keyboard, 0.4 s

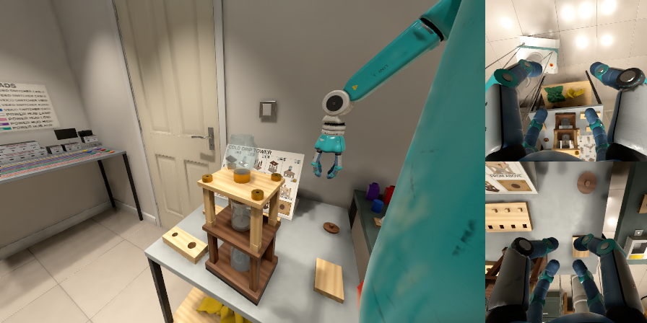R 269 215 486, -1 100 0, 28 0 -96, 29, tips 0 -22 123, 21 0 123, 0 21 123, -21 0 123. L -383 -48 -189, 0 100 0, -98 0 -18, 77, tips 0 45 123, 45 0 123, 0 -46 123, -46 0 123. Base. Head -50 20. Camera 486, 0 34 94, 100 0 0

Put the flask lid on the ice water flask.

R> d64 f82 w28 q1
